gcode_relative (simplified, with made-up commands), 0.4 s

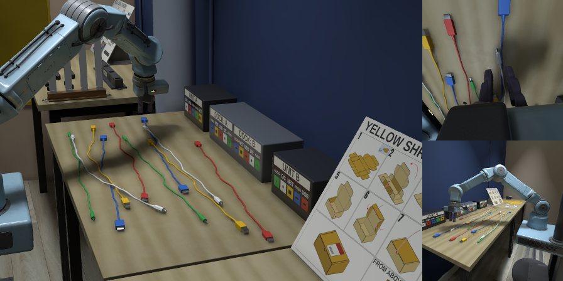R 568 402 76, -2 25 -97, 100 8 0, 20. Base. Camera 126 -1444 608, 32 89 -32, 94 -34 0

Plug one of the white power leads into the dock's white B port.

G91 G1 X1.9 Y4.2 Z-4.0 A0.2 B0.1 C1.3 S19.9
